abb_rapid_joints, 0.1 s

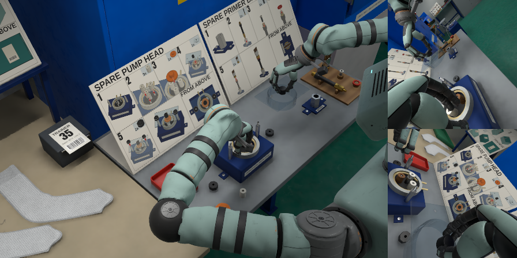R joints 93 83 -75 117 109 -60 34, 496 -198 162, 0 0 -100, 77 64 0, 14, tips 14 25 104, 20 51 105, 6 52 106. L joints 85 61 -62 117 113 -68 18, 436 53 138, 0 1 -100, -26 97 0, 24, tips 13 -21 104, 20 -58 105, 5 -59 105. Torso joints 228. Base. Camera -151 780 1160, 51 -48 -71, -70 -71 -3
T_ROB_R: MoveAbsJ [93.5,83.4,-75.4,116.6,108.7,-59.5,33.9], vmax, fine, tool0;
T_ROB_R: g_MoveTo 14.3;
T_ROB_R: Set_thumb [13.5,24.9,104.5];
T_ROB_R: Set_index [20.0,51.3,105.4];
T_ROB_R: Set_middle [5.6,52.2,105.9];
T_ROB_L: MoveAbsJ [85.2,60.5,-62.4,116.7,113.5,-67.8,18.1], vmax, fine, tool0;
T_ROB_L: g_MoveTo 24.5;
T_ROB_L: Set_thumb [12.9,-21.1,104.1];
T_ROB_L: Set_index [19.8,-57.6,105.0];
T_ROB_L: Set_middle [5.1,-58.7,104.8];
Set_torso [228.3];
Set_base [0.0,0.0,0.0];

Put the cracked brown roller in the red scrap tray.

T_ROB_R: MoveAbsJ [93.5,83.5,-75.3,116.6,108.8,-59.5,33.9], vmax, fine, tool0;
T_ROB_R: g_MoveTo 0.1;
T_ROB_R: Set_thumb [14.7,41.3,99.3];
T_ROB_R: Set_index [18.3,42.1,102.3];
T_ROB_R: Set_middle [5.0,45.5,102.8];
T_ROB_L: MoveAbsJ [85.4,53.6,-62.1,109.6,117.9,-70.1,8.1], vmax, fine, tool0;
T_ROB_L: g_MoveTo 27.0;
T_ROB_L: Set_thumb [12.9,-19.2,104.0];
T_ROB_L: Set_index [19.8,-59.4,104.9];
T_ROB_L: Set_middle [5.1,-59.6,104.7];
